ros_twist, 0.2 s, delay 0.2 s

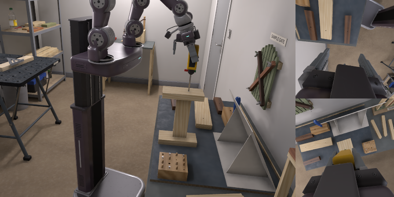R 489 -118 1294, 39 6 -92, 15 -99 0, 46. L 333 355 1194, 0 1 -100, -98 -17 -1, 94. Base. Camera 657 -1226 1572, -30 86 -41, 94 35 6

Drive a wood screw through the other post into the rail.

right_twist: {linear: {x: 0.000, y: 0.000, z: 0.000}, angular: {x: 0.00, y: 0.00, z: 0.00}}
right_gripper: {position: 0.036}
left_twist: {linear: {x: 0.000, y: 0.000, z: 0.000}, angular: {x: 0.00, y: 0.00, z: 0.00}}
left_gripper: {position: 0.094}
cmd_vel: {linear: {x: 0.000, y: 0.000}, angular: {z: 0.00}}
